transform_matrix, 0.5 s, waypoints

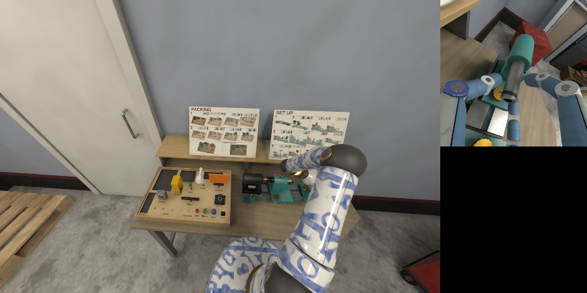R 505 -362 152, -1 -89 -45, -100 1 0, 38, tips 0 -27 146, 23 13 146, -23 14 146. Base. Head 4 42. Camera 24 157 812, 74 5 -67, 7 -100 0
matrix: -0.002 -1.000 -0.009 0.505 -0.455 0.009 -0.891 -0.362 0.891 0.002 -0.455 0.152; gripper: 0.038; thumb: 0.000 -0.027 0.146; index: 0.023 0.013 0.146; middle: -0.023 0.014 0.146
base: 0.000 0.000 0.000
head: 0.068 0.733

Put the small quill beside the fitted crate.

matrix: -0.001 -1.000 -0.011 0.505 -0.462 0.011 -0.887 -0.384 0.887 0.004 -0.462 0.151; index: 0.023 0.013 0.147
